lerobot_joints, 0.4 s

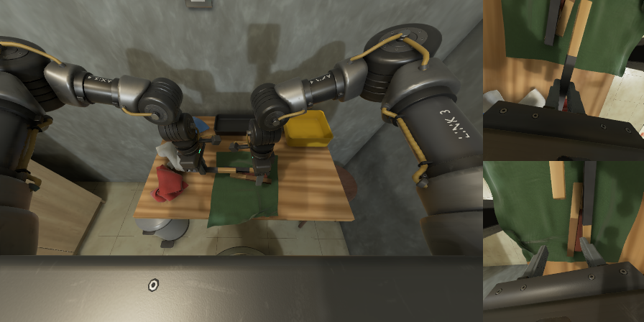R joints 99 7 -112 110 -66 5 96, 428 -57 79, -6 2 -100, 99 9 -6, 62. L joints 98 26 -110 119 -65 -1 88, 443 141 90, -1 -13 -99, -100 6 0, 14. Torso joints 717. Base. Head 0 55. Camera 122 0 602, 57 0 -82, 0 -100 0
{"right_j1.pos": 99.1, "right_j2.pos": 7.5, "right_j3.pos": -111.6, "right_j4.pos": 109.8, "right_j5.pos": -66.2, "right_j6.pos": 4.8, "right_j7.pos": 95.7, "right_grip.pos": 56, "left_j1.pos": 98.5, "left_j2.pos": 26.2, "left_j3.pos": -109.6, "left_j4.pos": 118.9, "left_j5.pos": -64.8, "left_j6.pos": -0.7, "left_j7.pos": 87.6, "left_grip.pos": 13, "t1.pos": 717.3, "forward.pos": 0.0, "left.pos": 0.0, "turn_left.pos": 0.0, "pan.pos": 0.0, "tilt.pos": 55.1}

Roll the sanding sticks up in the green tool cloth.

{"right_j1.pos": 97.0, "right_j2.pos": 2.1, "right_j3.pos": -113.6, "right_j4.pos": 98.3, "right_j5.pos": -65.9, "right_j6.pos": 3.9, "right_j7.pos": 102.7, "right_grip.pos": 56, "left_j1.pos": 98.5, "left_j2.pos": 26.2, "left_j3.pos": -109.6, "left_j4.pos": 118.9, "left_j5.pos": -64.8, "left_j6.pos": -0.6, "left_j7.pos": 87.6, "left_grip.pos": 6, "t1.pos": 716.7, "forward.pos": 0.0, "left.pos": 0.0, "turn_left.pos": 0.0, "pan.pos": 0.1, "tilt.pos": 55.0}
